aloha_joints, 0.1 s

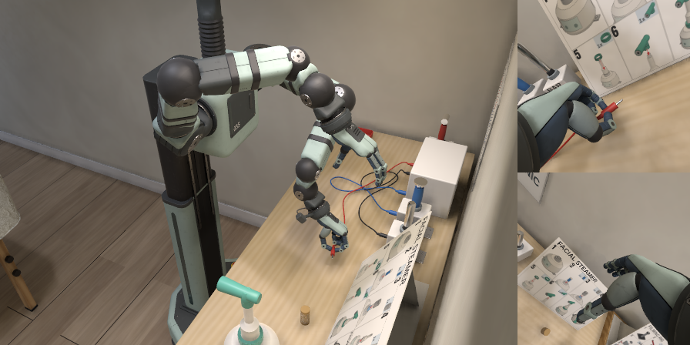R joints 152 31 50 100 61 -17 -24, 530 -191 451, 0 0 -100, 100 0 0, 81, tips 13 -10 103, 18 89 104, 3 90 105, -11 90 102. L joints 87 -7 56 93 57 45 31, 454 -78 51, 7 -32 -94, -97 -26 1, 0, tips 15 -29 90, 15 -47 92, 5 -36 57, -9 -34 51. Torso joints 812. Base. Camera 743 -985 1073, -40 68 -61, 88 47 -4
[1.516, -0.130, 0.977, 1.616, 0.994, 0.790, 0.546, 0.01, 0.015, -0.029, 0.090, 0.015, -0.047, 0.092, 0.005, -0.036, 0.057, -0.009, -0.034, 0.051, 2.657, 0.541, 0.878, 1.751, 1.061, -0.290, -0.417, 1.00, 0.013, -0.010, 0.103, 0.018, 0.089, 0.104, 0.003, 0.090, 0.105, -0.011, 0.090, 0.102, 0.812, 0.000, 0.000, 0.000]

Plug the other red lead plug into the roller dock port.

[1.547, -0.002, 0.992, 1.758, 1.105, 0.819, 0.711, 0.00, 0.016, -0.043, 0.082, 0.018, -0.032, 0.082, 0.005, -0.036, 0.054, -0.009, -0.034, 0.049, 2.657, 0.539, 0.878, 1.750, 1.061, -0.290, -0.417, 1.00, 0.013, -0.010, 0.103, 0.018, 0.089, 0.104, 0.003, 0.090, 0.105, -0.011, 0.090, 0.102, 0.812, 0.000, 0.000, 0.000]
